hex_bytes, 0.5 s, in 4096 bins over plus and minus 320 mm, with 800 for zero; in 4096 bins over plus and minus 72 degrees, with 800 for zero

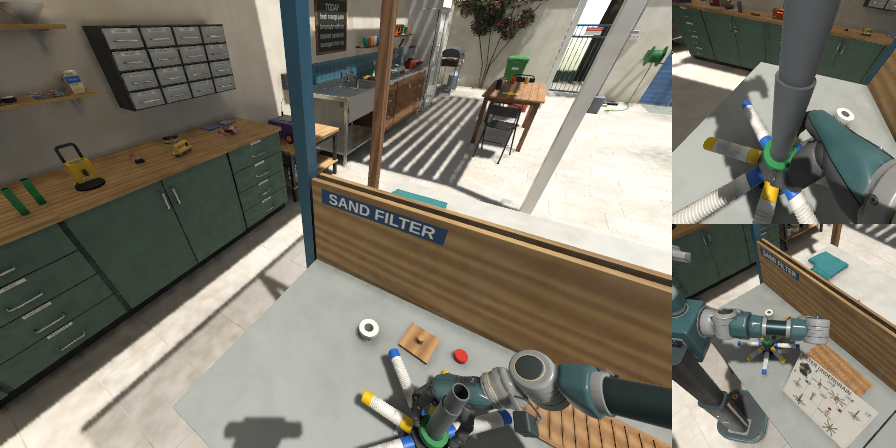R 196 647 172, -29 88 -39, -81 0 59, 53, tips 15 12 125, 25 80 126, 6 80 126, -10 43 55, -22 41 51. Base. Camera 768, 0 61 79, 100 0 0

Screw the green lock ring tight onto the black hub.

80881A806AE78052AD59F7FF7F18007F881E8018008238008027EE8418037F2821800800800
